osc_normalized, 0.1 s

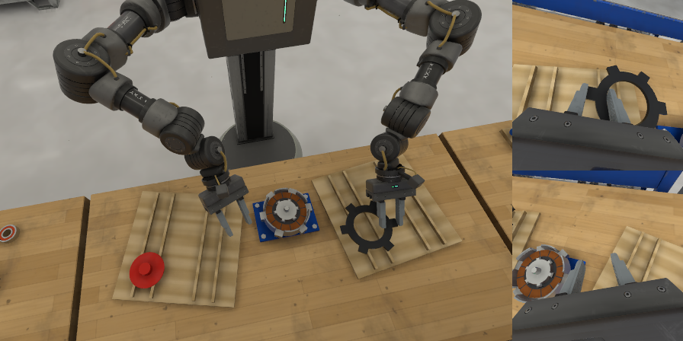R 697 -173 120, 67 22 -71, 40 -91 10, 48. L 759 230 90, 74 -3 -67, -6 -100 -2, 35. Base. Camera 939 -155 833, -48 7 -87, 19 98 -2

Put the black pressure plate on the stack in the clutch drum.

[0.022, -0.150, -0.003, 0.015, -0.001, -0.045, 0.13, -0.067, -0.050, 0.038, 0.000, 0.000, 0.000, 1.00, 0.000, 0.000, 0.000]
